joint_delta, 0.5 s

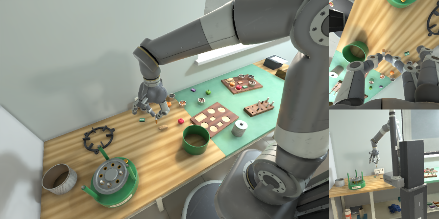R joints 11 10 20 108 -24 72 -24, 532 56 269, 2 0 -100, 97 24 2, 4, tips 0 -16 176, 30 95 176, 0 12 178, -30 108 170. Torso joints 736. Camera 184 353 767, 48 -50 -72, -74 -67 -4

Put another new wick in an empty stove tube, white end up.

R396542558457469507649496t500511496i500500499m500483492r500500500
